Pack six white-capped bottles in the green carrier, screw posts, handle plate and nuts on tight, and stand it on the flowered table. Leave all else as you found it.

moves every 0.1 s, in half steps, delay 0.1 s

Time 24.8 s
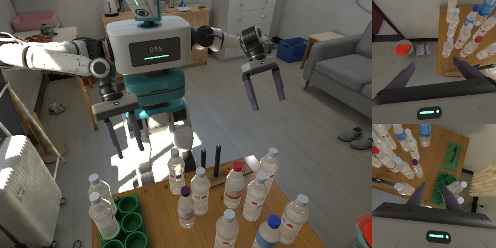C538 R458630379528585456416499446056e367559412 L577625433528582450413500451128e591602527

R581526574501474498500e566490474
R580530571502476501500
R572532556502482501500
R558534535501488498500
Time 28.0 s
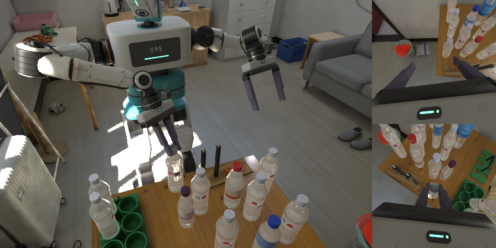C538 R485644390536586464429500429029e390562402 L577625433528582450413500451128e591602527

R445470415498520499500e454494514
R441484410500522500500e460504511
R439488409500524500500e469508508
R439492409497524501500e474508507
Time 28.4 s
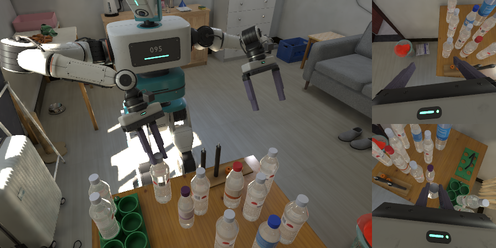C538 R471637369530586458418501443029e378561406 L577625433528582450413500451128e591602527

R439496409497526501500e482508504
R438498411498526499500e487508502
R437496413498524499500
R436494415498524499500
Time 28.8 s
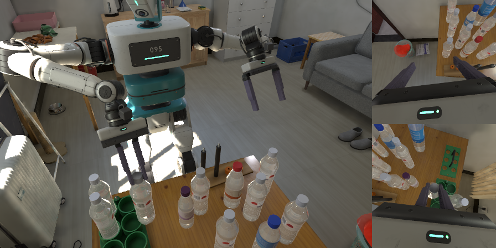C538 R460637352522586454410500457029e375563406 L577625433528582450413500451128e591602527

R435496418499522502500
R433498429499518502500
R433498442498516499500
R443506463498512499500
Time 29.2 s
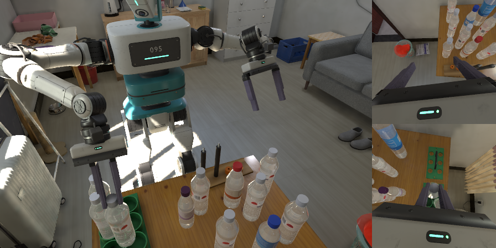C538 R443637332514586451404500474029e372566407 L577625433528582450413500451128e591602527

R457516482e486506504
R478512495499502502500
hold
hold
